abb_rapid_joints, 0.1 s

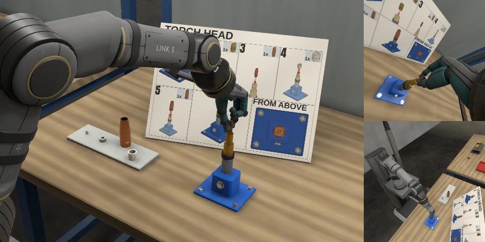R joints 47 19 38 96 -22 33 14, 556 -124 175, 0 -1 -100, 97 -25 1, 0, tips 12 31 105, 15 48 106, 5 37 61. Torso joints 531. Base. Camera -166 -500 660, 71 49 -51, 57 -82 2
MoveAbsJ [47.3,18.9,37.9,95.9,-22.0,32.8,14.3], vmax, fine, tool0;
g_MoveTo 0.0;
Set_thumb [11.6,31.1,105.2];
Set_index [15.1,48.5,105.7];
Set_middle [5.3,36.8,60.9];
Set_torso [530.5];
Set_base [0.0,0.0,0.0];

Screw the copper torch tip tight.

Set_thumb [15.3,34.8,103.6];
Set_index [13.6,46.1,104.5];
Set_middle [5.3,36.8,60.6];
Set_base [0.1,-0.1,0.0];
